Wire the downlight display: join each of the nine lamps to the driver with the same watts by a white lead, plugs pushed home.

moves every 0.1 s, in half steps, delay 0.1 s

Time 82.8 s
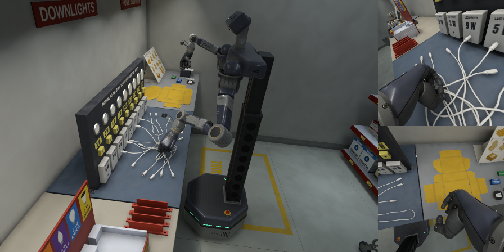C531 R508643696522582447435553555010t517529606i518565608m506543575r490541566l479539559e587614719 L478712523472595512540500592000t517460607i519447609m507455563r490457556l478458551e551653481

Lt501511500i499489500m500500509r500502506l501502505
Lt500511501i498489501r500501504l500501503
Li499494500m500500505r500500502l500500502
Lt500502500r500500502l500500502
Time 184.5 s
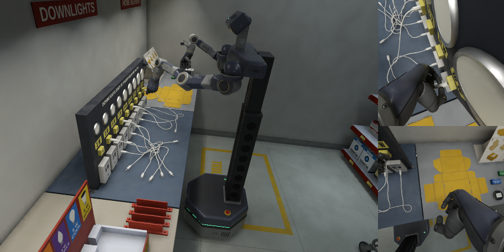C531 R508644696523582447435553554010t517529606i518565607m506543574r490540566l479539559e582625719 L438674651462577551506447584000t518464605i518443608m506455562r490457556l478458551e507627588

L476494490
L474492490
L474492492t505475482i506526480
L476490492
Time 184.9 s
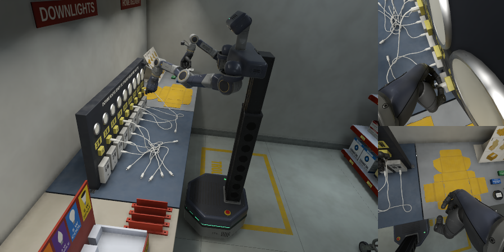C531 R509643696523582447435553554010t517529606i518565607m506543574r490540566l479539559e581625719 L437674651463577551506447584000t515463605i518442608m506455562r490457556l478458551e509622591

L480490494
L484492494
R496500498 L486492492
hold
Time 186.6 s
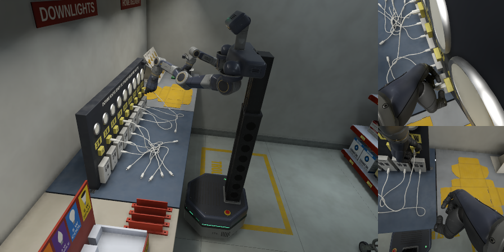C531 R504663664516587454419539544010t517529606i518565607m506543574r490540566l479539559e579638715 L438671649462577551506447584012t516472606i517435608m506456568r490459559l478460554e505630584

R493548418502488516500 L567476459500504498500r500500502e487556446
R493552414502488516500 L567478443500508498500r500500502l501501503e489558438
R493552410500486516500 L555480425500514498500m500500501r500500502
R493554410500486516500 L540482409500520496500m500500501l500500502
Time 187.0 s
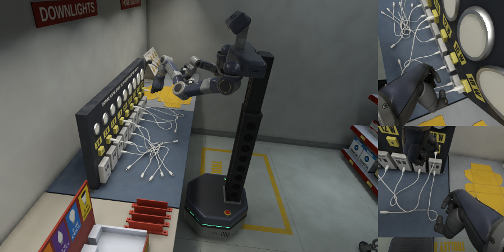C531 R502675646511589456412529537010t517529606i518565607m506543574r490540566l479539559e573648711 L452666640465577553509446584011t517471606i518435608m506456573r490459564l479461558e502643569

R491554410500486516500 L532482399498522496500r500500502
R491554410500486516500e460542469 L530482396498522496500e491530410
R491554412500486516500e463540465 L528482396500522496500r500501501e478502388
R491554412500486516500e469544459 L528482396498522496500e476480374
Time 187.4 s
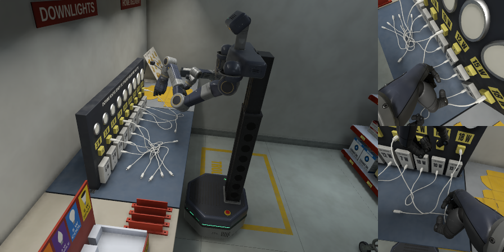C531 R500687627505590456405518526010t517529606i518565607m506543574r490540566l479539559e565658704 L459663618475578558521446582010t517471606i518435608m506456574r490459566l479461559e500650549

R493552412498486516500e473542456 L530482394498522496500e488474374
R493550416498486514500 L530482394498524496500e502480380
R493548424498488514500 L530482396498524496500e514482386
R495546432498490512500 L528482396498524496500e524478386
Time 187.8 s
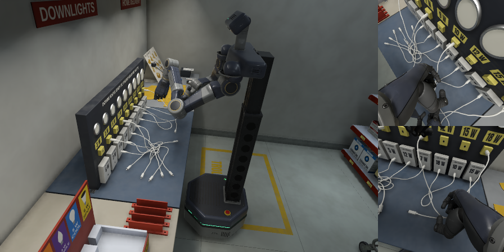C531 R497698608501590455402509516010t517529606i518565607m506543574r490540566l479539559e560666694 L465659596487579560534447578010t517471606i518435608m506456574r490460566l479461559e500646522

R495540442496490510500 L528480396498522498500e532462379
R497534450496492510500 L530480398498522498500e542448375
R499526462498494508500 L530482398498522496500e556440379
R498516476500496504500 L530482398498522496500e570438385
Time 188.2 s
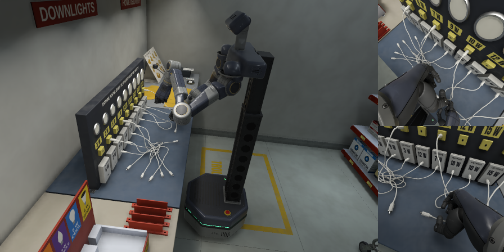C531 R496707596497588453400501509010t517529606i518565607m506543574r490540566l479539559e559671687 L472655574498580560545447572010t517471606i518435608m506456574r490460566l479461559e509636496

R500508488500498502500 L528480398498522498500e586434391
L528480398498524498500e596432408
L530480398498522498500e599454430
R502500502 L530482400498522498500e599476446
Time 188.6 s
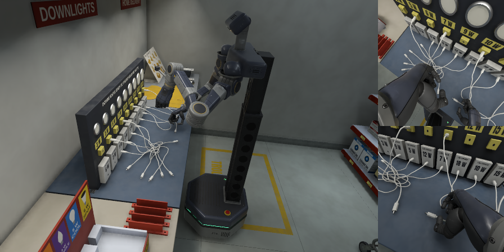C531 R496709593497588453400500507010t517529606i518565607m506543574r490540566l479539559e559672686 L478651551510580559556447564010t517471606i518435608m506456574r490460566l479461559e530623475

L530482400498522498500e595474460
L528482398496522498500e589482469
L530480398496524498500e578496481
L530482400498524498500e572502487
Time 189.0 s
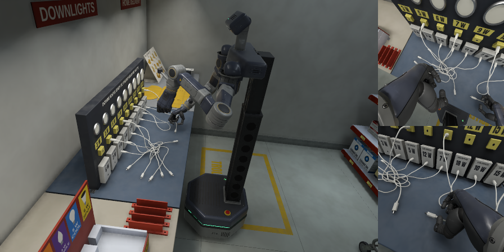C531 R496709593497588453400500507010t517529606i518565607m506543574r490540566l479539559e559672686 L484648529520581555565447555010t517471606i518435608m506456574r490460566l479461559e550621468

L528484406498522498500
L527484412496520498500
L521486430496516500500
L515490454498512500500
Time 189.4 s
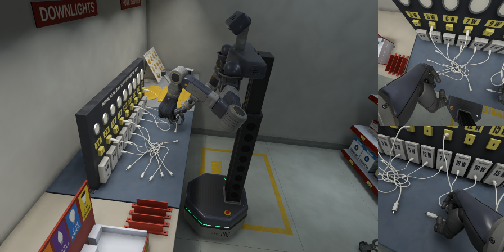C531 R496709593497588453400500507010t517529606i518565607m506543574r490540566l479539559e559672686 L490644508529582550572447545010t517471606i518435608m506456574r490460566l479461559e561621467

L508494478
L504498494
hold
hold
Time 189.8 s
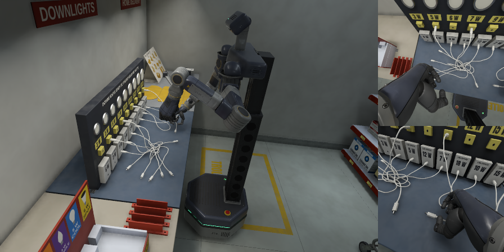C531 R496709593497588453400500507010t517529606i518565607m506543574r490540566l479539559e559672686 L492643503531582548573447542010t517471606i518435608m506456574r490460566l479461559e562621467

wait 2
R502498504 L502498506
hold
R502500504 L502498506
hold
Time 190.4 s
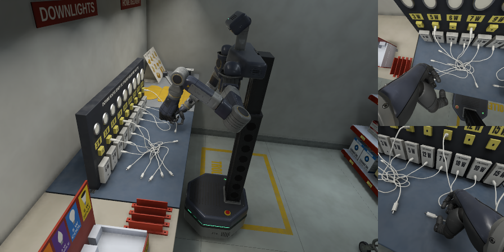C531 R496709593497588453400500507010t517529606i518565607m506543574r490540566l479539559e559672686 L492643504531582548573447542010t517471606i518435608m506456574r490460566l479461559e562621467

L504498502
hold
R502502498
R502508490 L502498502
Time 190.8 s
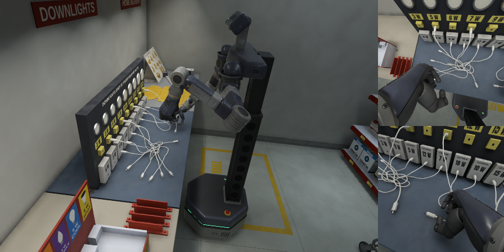C531 R496709594497588453400500507010t517529606i518565607m506543574r490540566l479539559e559672686 L492643504531582548573447542010t517471606i518435608m506456574r490460566l479461559e562621467

R502518480
R502528474
R502532476
R500532486
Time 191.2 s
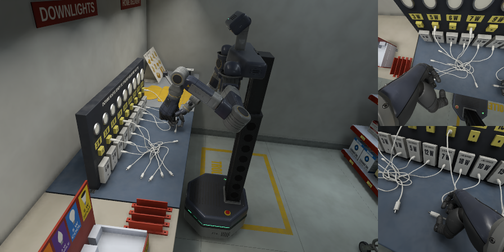C531 R496714589497588453400500507010t517529606i518565607m506543574r490540566l479539559e559675681 L492643504531582548573447542010t517471606i518435608m506456574r490460566l479461559e562621467

R502528494498498500500
R502520500
R502512502
R502504502
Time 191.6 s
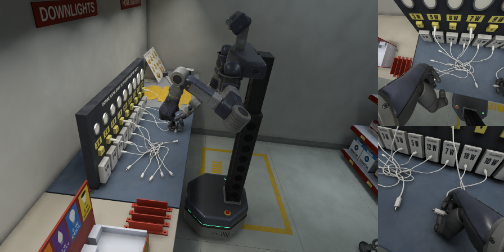C531 R496719587497588453400500506010t517529606i518565607m506543574r490540566l479539559e560676681 L492643504531582548573447542010t517471606i518435608m506456574r490460566l479461559e562621467

hold
hold
Rt500505501i500496501
hold
Rt500504500i501495500
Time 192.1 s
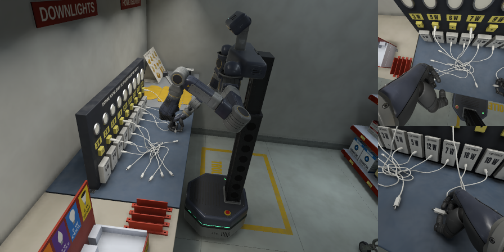C531 R496719587497588453400500506006t518532607i518562608m506543574r490540566l479539559e560676681 L492643504531582548573447542010t517471606i518435608m506456574r490460566l479461559e562621467

Ri501495500
Rt500501500i501495500
Ri499500500
Rt500508496i501491495m500500499r500500499l500500499
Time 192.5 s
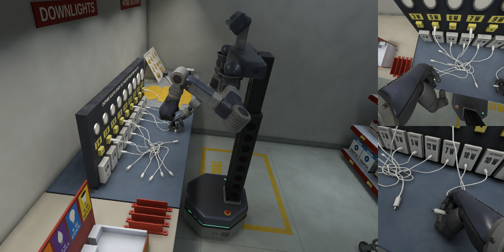C531 R495719587497588453400500506002t518534607i518559608m506543574r490540566l479539559e560676681 L492643504531582548573447542010t517471606i518435608m506456574r490460566l479461559e562621467

Rt502519489i504482488m500500497r500500497l500500497
Rt503523485i505478484
Rt502519488i504481488m500500497r500500497l501501497
R502494502t501515492i503485492m500500497r500500497
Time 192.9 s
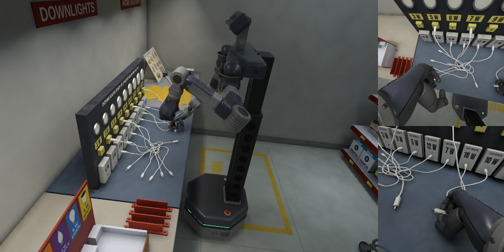C531 R496720587497588453400500506000t518536606i519557607m506544571r490540563l479540556e560676681 L492643504531582548573447542010t517471606i518435608m506456574r490460566l479461559e562621467

R502480502t502513493i503486493m500500497l501501498
R500462502500502500500t501511493i502488493m500500497r500500497l500500498
R498446506500506500500m500500497l500500498
R492440510500512496500m500500497r500501497l500500498
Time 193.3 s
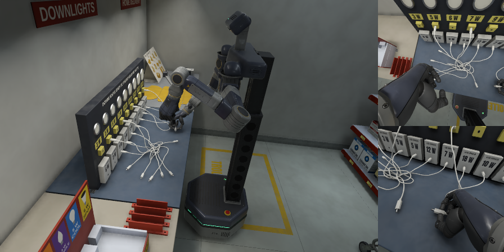C531 R495712588496588453400500508000t517535606i524556608m507544567r490540560l479540554e559676680 L492643504531582548573447542010t517471606i518435608m506456574r490460566l479461559e562621467

R484446516500520492500
R478458522498528492500t504512493m500500497r500501498l500501498
R474468528496532490500
R472472530496534488500e509518450
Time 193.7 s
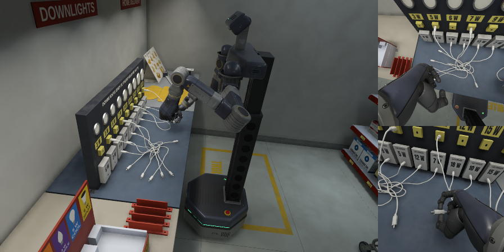C531 R490703592493588453404507527000t516535606i525555607m507544564r490541557l478541551e562680672 L492643504531582548573447542010t517471606i518435608m506456574r490460566l479461559e562621467

R472474530496534488500m500501499r500501499e497512452
R472476530496534490500e481506466
R472476530496536490500e462498483
R472474530494536490500t505513493i496489493m500501500r499501499e450490495
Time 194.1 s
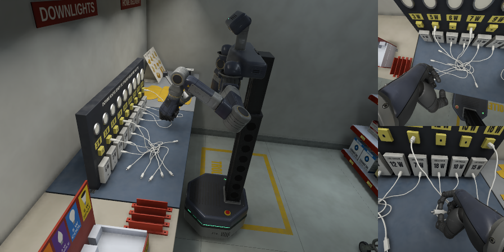C531 R483697598489587452415517551000t516535606i525555607m507545563r490542556l478541551e558682665 L492643504531582548573447542010t517471606i518435608m506456574r490460566l479461559e562621467

R470474530492536490500
R470474530492534492500
R472474528492534492500i502489494
R472474528492534492500
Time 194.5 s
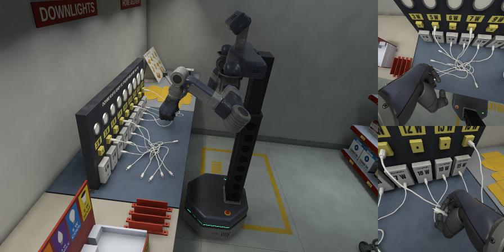C531 R476692604482585451433526570001t520535606i520556608m507545563r489543556l478541551e547679664 L492643504531582548573447542010t517471606i518435608m506456574r490460566l479461559e562621467

R472474528492534492500
R472474530490534492500t502513493i497488492
R472474530490534494500
R472474530490536494500
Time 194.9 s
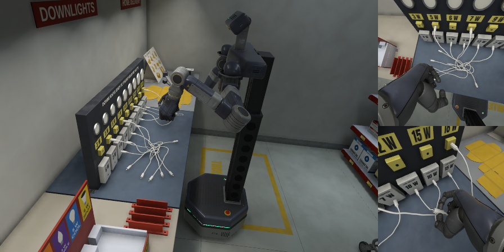C531 R469686610474583451455535582001t519535606i522556608m507545563r489543556l478541551e539675663 L492643504531582548573447542010t517471606i518435608m506456574r490460566l479461559e562621467

R472474528490536494500e462480497
R472474528488534496500e466480497
R472474530488534498500e470482496
R472474530488534498500
